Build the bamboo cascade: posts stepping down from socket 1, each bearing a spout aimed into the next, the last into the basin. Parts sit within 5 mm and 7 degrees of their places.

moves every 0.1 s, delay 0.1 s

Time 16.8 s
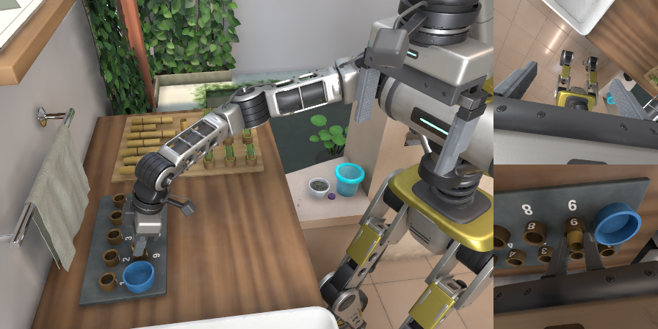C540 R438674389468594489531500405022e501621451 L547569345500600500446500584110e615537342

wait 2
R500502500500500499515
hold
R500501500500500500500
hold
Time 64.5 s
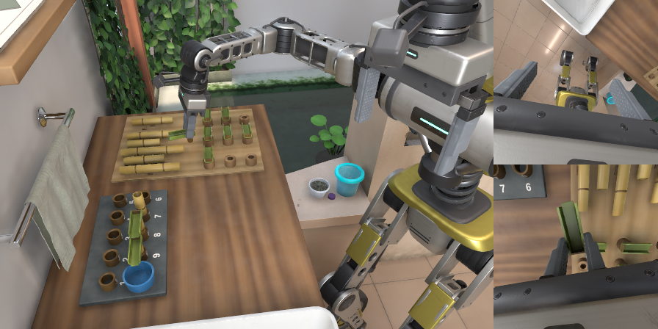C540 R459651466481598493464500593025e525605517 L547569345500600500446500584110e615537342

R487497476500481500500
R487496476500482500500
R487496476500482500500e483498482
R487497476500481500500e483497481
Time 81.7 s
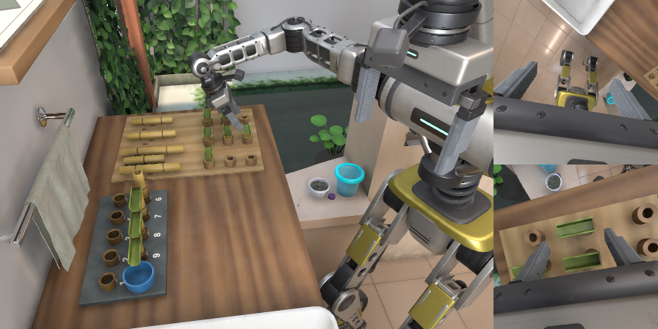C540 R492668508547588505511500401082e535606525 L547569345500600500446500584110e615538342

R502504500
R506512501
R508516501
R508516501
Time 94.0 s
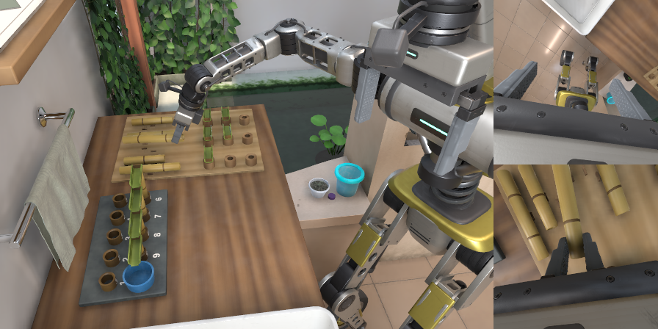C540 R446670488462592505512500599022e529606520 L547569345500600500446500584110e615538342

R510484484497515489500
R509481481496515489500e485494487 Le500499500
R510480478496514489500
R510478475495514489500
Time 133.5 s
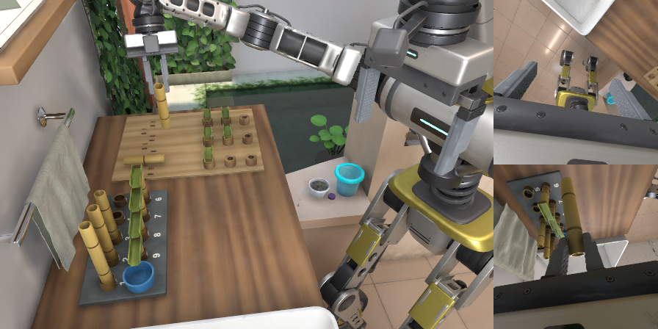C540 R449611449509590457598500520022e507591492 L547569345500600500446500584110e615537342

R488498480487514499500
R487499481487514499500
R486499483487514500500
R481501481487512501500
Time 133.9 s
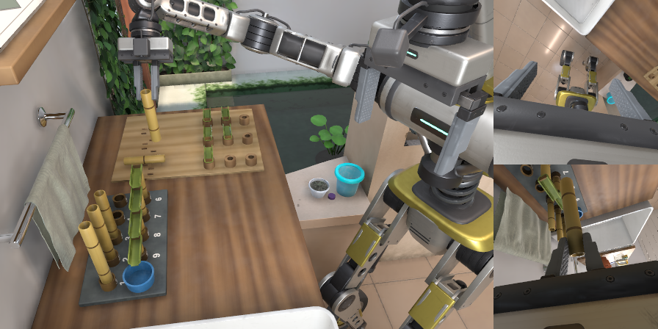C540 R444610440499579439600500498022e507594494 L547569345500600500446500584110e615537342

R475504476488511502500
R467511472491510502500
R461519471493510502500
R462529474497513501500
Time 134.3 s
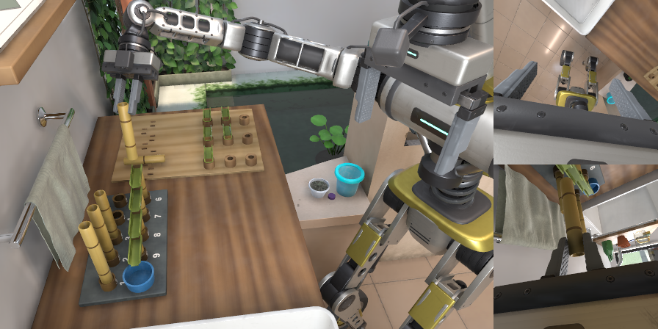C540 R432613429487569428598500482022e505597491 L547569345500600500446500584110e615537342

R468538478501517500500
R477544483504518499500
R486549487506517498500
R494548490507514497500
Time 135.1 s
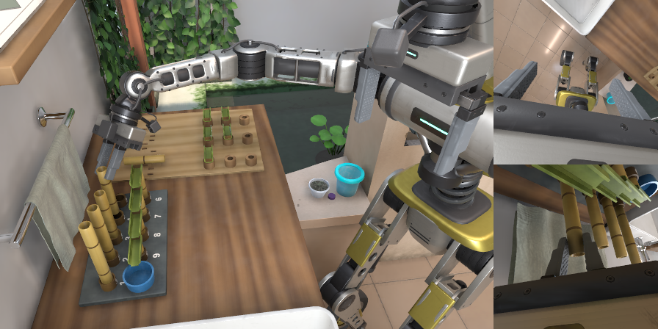C540 R418646417464576445584500445022e501606481 L547569345500600500446500584110e615537342

hold
R500500500
R500502500501500499500
R501506500
R501509500
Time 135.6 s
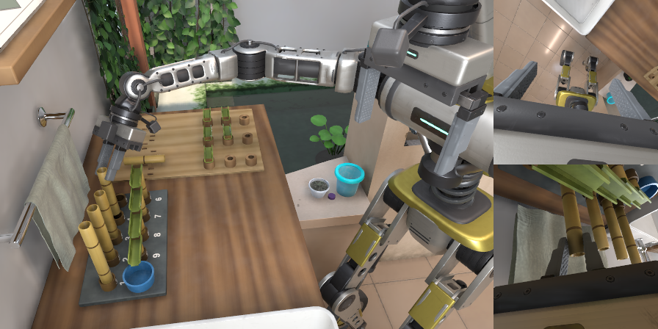C540 R418646417465577446584500445022e501605481 L547569345500600500446500584110e615537342

R500511500
R500511500
R500512500
R500510500
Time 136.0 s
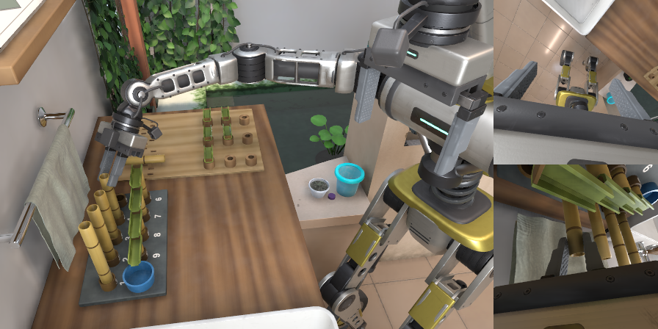C540 R418651417465577446584500445022e501607481 L547569345500600500446500584110e615537342

R500507500
R500504500
hold
hold
R500501500500500500515
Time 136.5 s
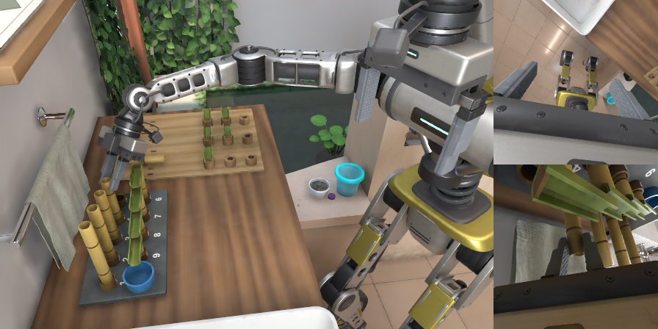C540 R418654417465577446584500445022e501609480 L547569345500600500446500584110e615537342

hold
R500500500
hold
R503493504
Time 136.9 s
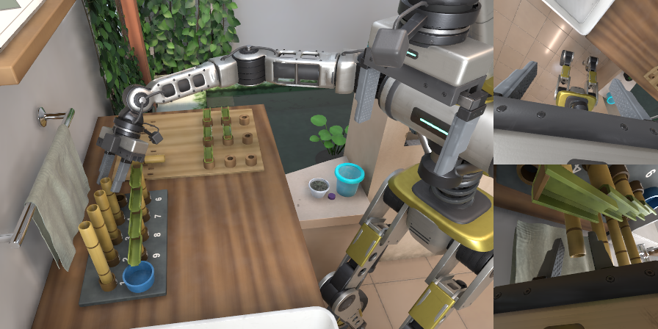C540 R418654417465577446584500445037e501609481 L547569345500600500446500584110e615537342

R507483512
R511480515502496498500
R513484513506490496500
R514489511509486495500
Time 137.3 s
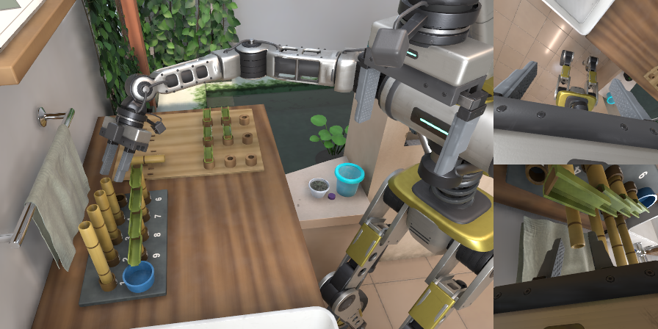C540 R421648421467578446585500447037e503606485 L547569345500600500446500584110e615537342

R515493511510485495500
R516496512510485496500
R516498513510485496500
R517500513510484497497
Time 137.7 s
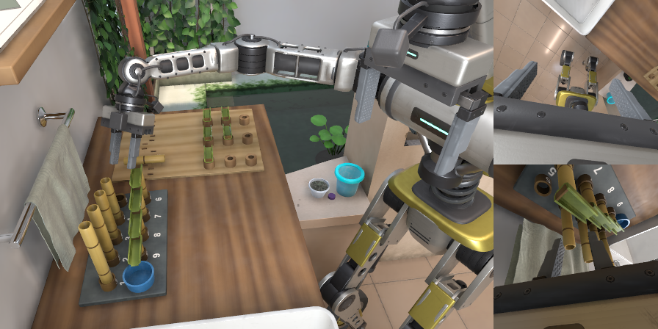C540 R428645427484587453594500467037e502603483 L547569345500600500446500584110e615537342

R516502514511484498497
R516504515511485498500
R515504515511485498500
R514505516511485499500
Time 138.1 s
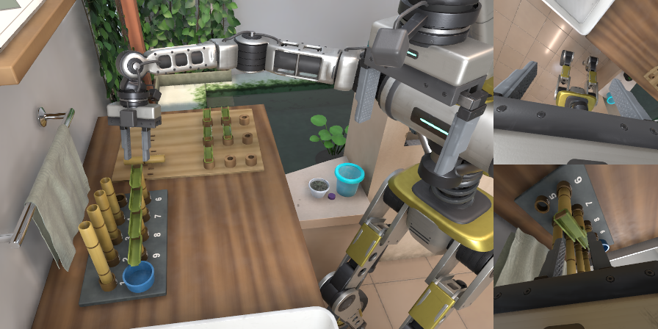C540 R435645433497594465600500491034e502601482 L547569345500600500446500584110e615537342

R513506516511485500500
R512506516510485501500
R511506516510485502500
R511506517511485502500
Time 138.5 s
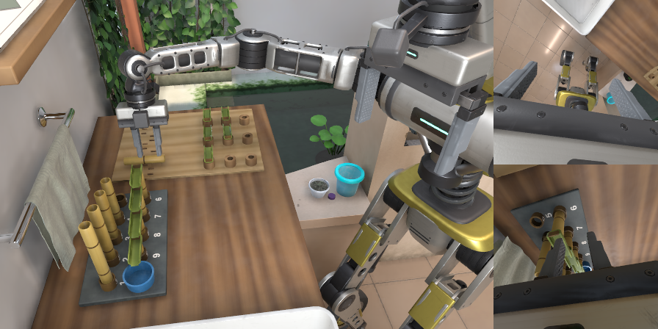C540 R441648440503598481599500514034e503600484 L547569345500600500446500584110e615537342

R510507516511484502500
R509508517510485503500
R507507517510485504500
R507507517510485505500
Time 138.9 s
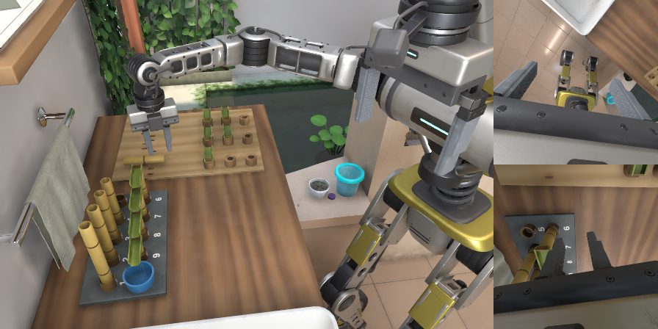C540 R445651448501600498593500537034e504600489 L547569345500600500446500584110e615537342

R506508517509485505500
R505508517509485505500
R504508517509485506500
R503508517508484507500
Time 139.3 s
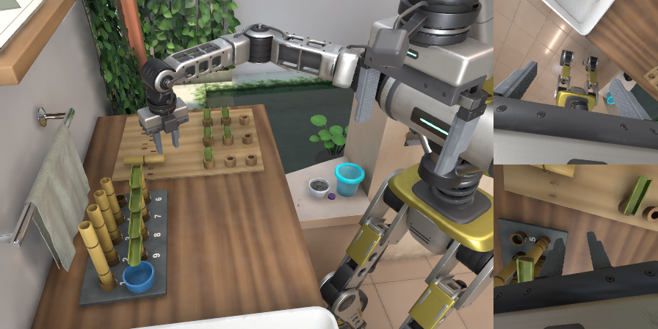C540 R448654455492599512582500558034e507600495 L547569345500600500446500584110e615537342

R502508517508484507500
R502509517507485507500
R501509516507485508500
R500509516507485508500
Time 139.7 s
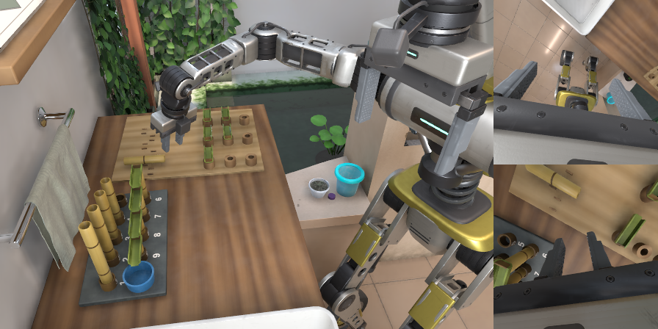C540 R449658463477595520565500576034e512602503 L547569345500600500446500584110e615537342

R499509516506485508500
R498509515505485509500
R497509514505485510500
R497510514504485510500
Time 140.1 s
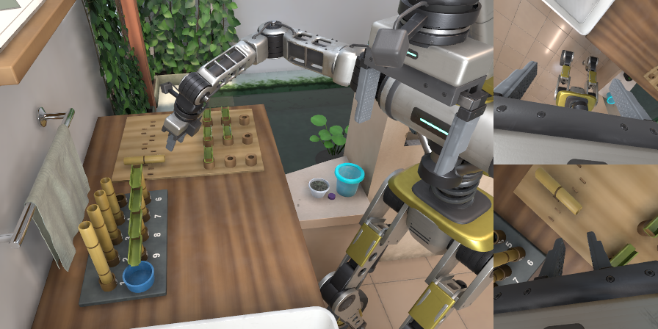C540 R448662470460589521546500589034e518604511 L547569345500600500446500584110e615537342

R496510514503485510500
R494510513503485510500
R493511511503485510500
R493511509502485511500
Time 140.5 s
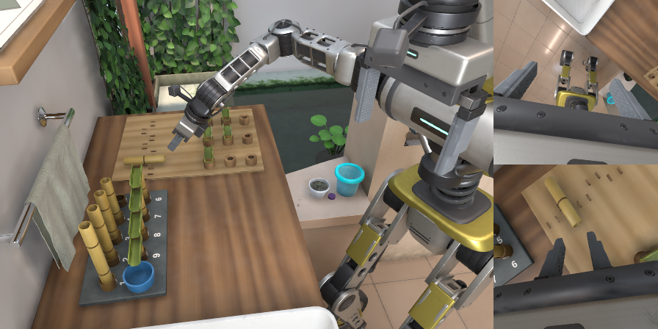C540 R446666476442580514524500597034e526606519 L547569345500600500446500584110e615537342

R491511508501485511500
R490513506500484511500
R489513502500485511500
R492510500500489508500
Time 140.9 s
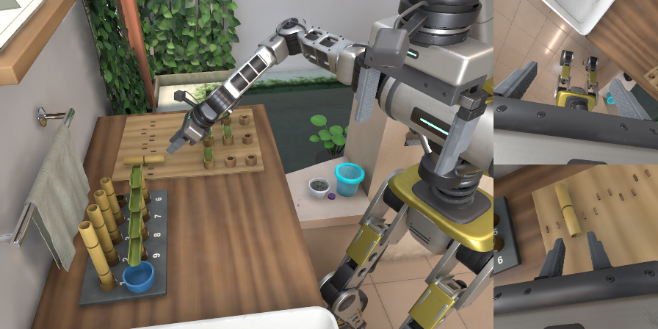C540 R442672479428569500500500600034e532607523 L547569345500600500446500584110e615537342

R496504499499494503500
hold
hold
R500500500
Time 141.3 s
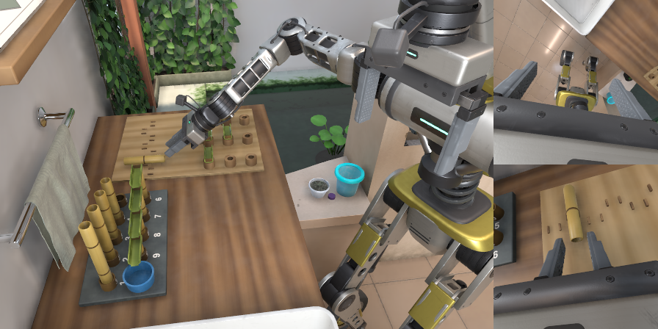C540 R440674479424564492489500599034e533607523 L547569345500600500446500584110e615537342

R496503499
R489509498
R485514498
R484514499
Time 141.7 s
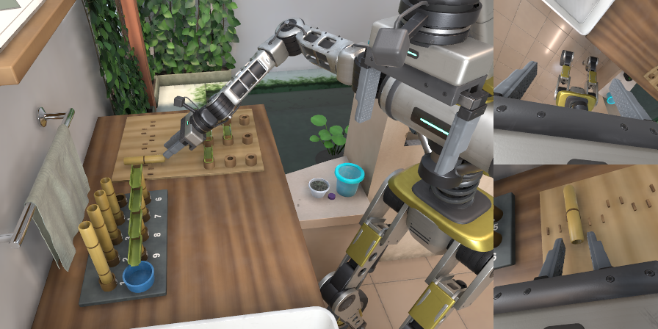C540 R438676479424564492489500599034e531607522 L547569345500600500446500584110e615537342

R487511499
R492507499
R495504500
hold
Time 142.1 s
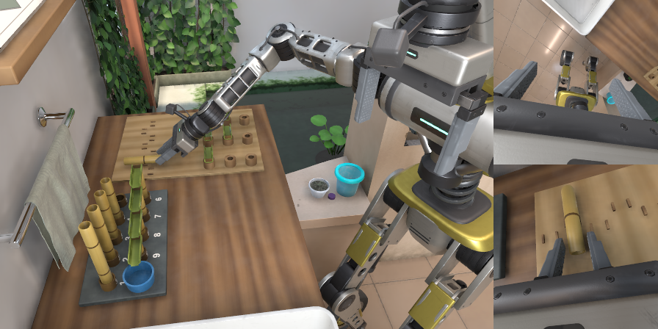C540 R432681478424564492489500599034e525608518 L547569345500600500446500584110e615537342

R499501500
R500500500500500500476
hold
hold
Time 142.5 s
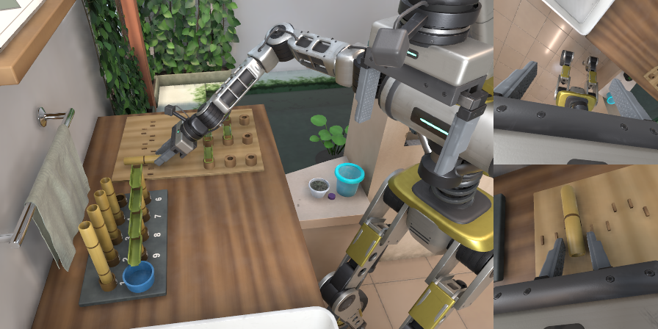C540 R431682478424564492489500599023e524609517 L547569345500600500446500584110e615537342

hold
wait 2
R500486500
R500472500501499500500
R502469499501493497500
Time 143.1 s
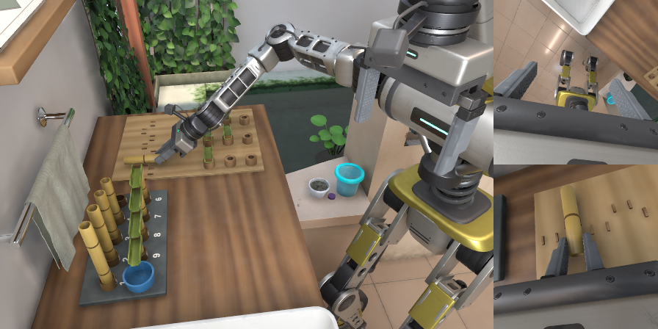C540 R431679478424564492489500599022e525608518 L547569345500600500446500584110e615537342

R504472498501486494500
R505475497502483493500
R506478496502482493500
R506481495503482492500
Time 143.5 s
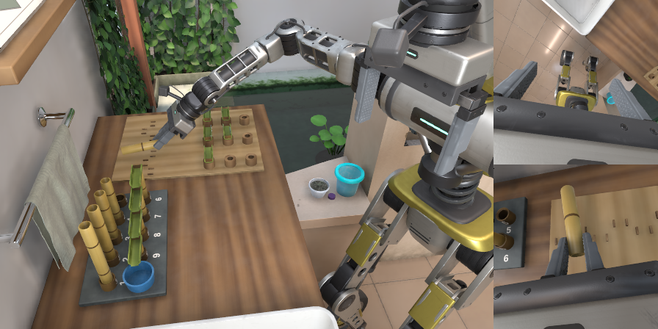C540 R433666478431570481473499596022e531606522 L547569345500600500446500584110e615537342

R506482494504483492500
R505484493504483492500
R505486493504482492500
R504487492505482492500
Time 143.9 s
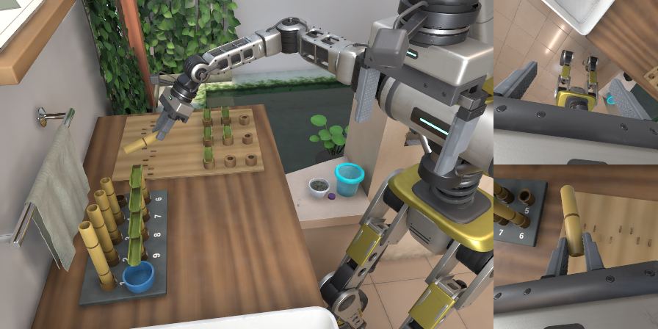C540 R435658475447579469449500586022e530606522 L547569345500600500446500584110e615537342

R504488493506483493500
R503489493507483493500
R502491493507483493500
R502492493508484494500
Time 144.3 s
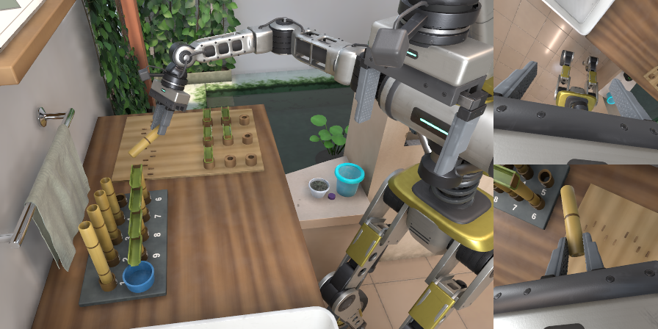C540 R437653472466587464427500569022e524605517 L547569345500600500446500584110e615537342

R502492494508484495500
R502493494508484495500
R501494494509484495500
R500494494509484496500e483491479
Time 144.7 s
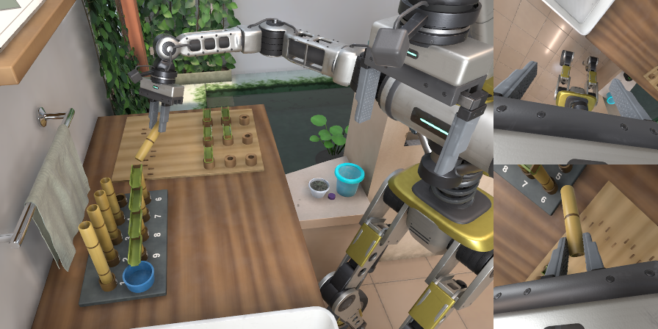C540 R438649469482593468412500548022e516603509 L547569345500600500446500584110e615537342

R500495494509484496500e485491479
R500496494510484497500e488491480
R500497494510483498500e487494480
R499496495510483498500
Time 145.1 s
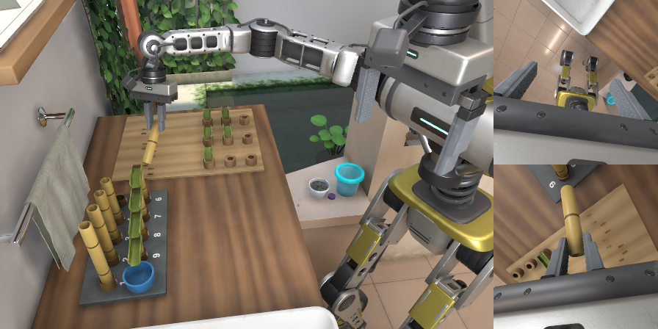C540 R438647466496598481402500522022e509599498 L547569345500600500446500584110e615537342

R499497495510484499500
R499497495510484500500
R499498496510484500500
R498498496510484500500
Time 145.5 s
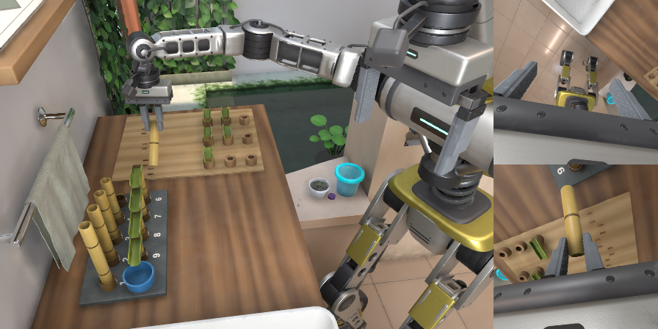C540 R438645464500600494400500499022e506597492 L547569345500600500446500584110e615537342

R497499496510484501500
R497499496510484502500
R498499497509484503500
R498499497509484503500
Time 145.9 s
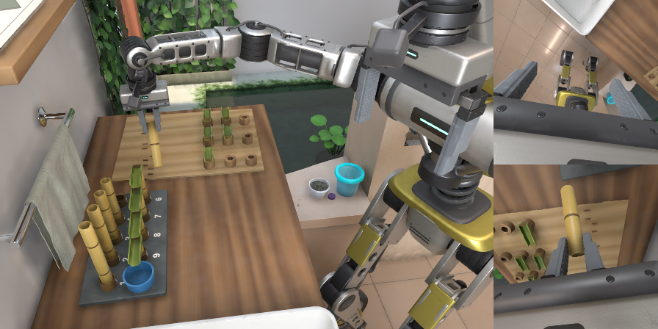C540 R437645462498600509403500474022e504596487 L547569345500600500446500584110e615537342

R497499497509484504500
R496499497509484504500
R496500498509484505500
R492501495509485506500
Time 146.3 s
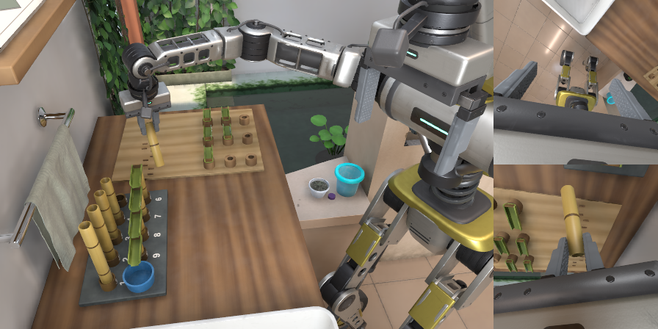C540 R436644461488597521413500451022e504595487 L547569345500600500446500584110e615537342

R487502492508486506500
R484503489507485506500
R484503488507484506500
R484503485506483507500
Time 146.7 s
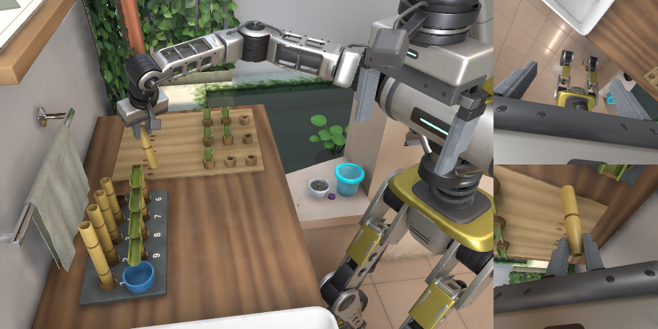C540 R430645457472591529429500430022e503595484 L547569345500600500446500584110e615537342

R484503482505483507500
R485504478505483507500
R485504475505483507500e498499491
R485505474504483507500
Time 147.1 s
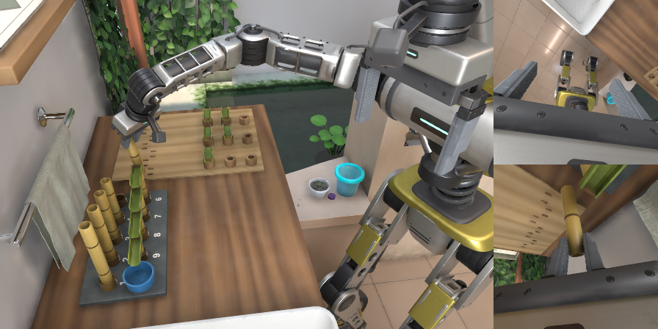C540 R424647450457586527446500416022e502596482 L547569345500600500446500584110e615537342

R486505472503482507500
R487506471502483507500
R488505471502485507500
R493503481501491505500
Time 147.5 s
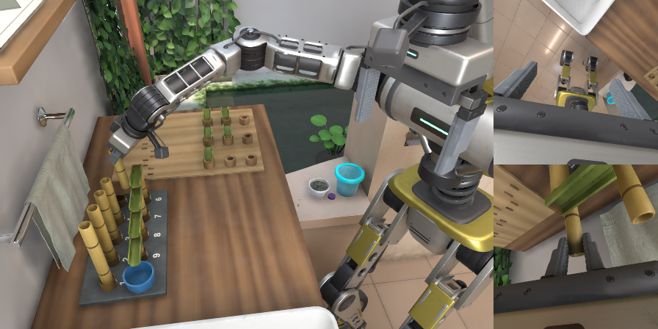C540 R418649437442579518471500404022e501597477 L547569345500600500446500584110e615537342

hold
R500500500500499500500
hold
hold
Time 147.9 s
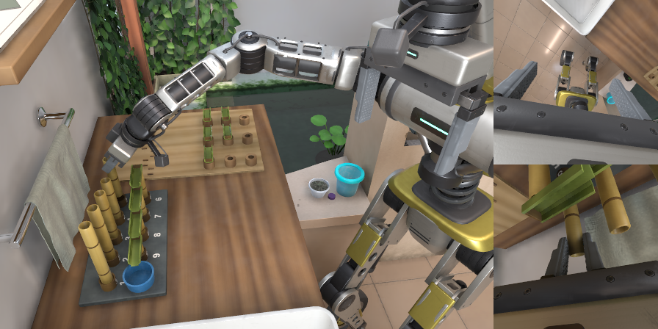C540 R416650432437576514479500402022e501597476 L547569345500600500446500584110e615537342

R499503501499500500500
R499506501
R500509501
R500511500
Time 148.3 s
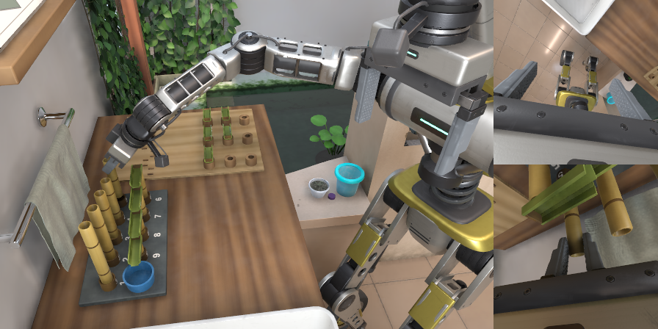C540 R416651433437577513479500402022e501598476 L547569345500600500446500584110e615537342

R500512500
R500512500
R500510500
R500507500
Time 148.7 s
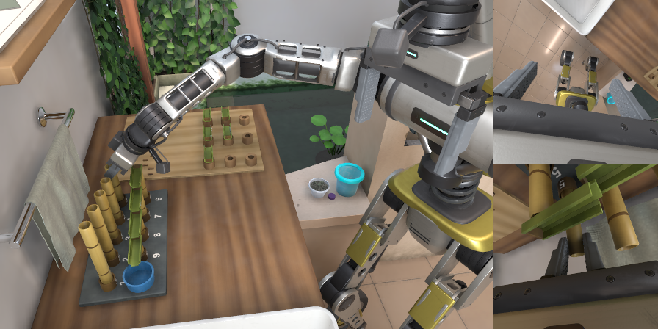C540 R416656433437577513479500402022e500600476 L547569345500600500446500584110e615537342

R500503500
R500501500
hold
hold
R500501500500500500515
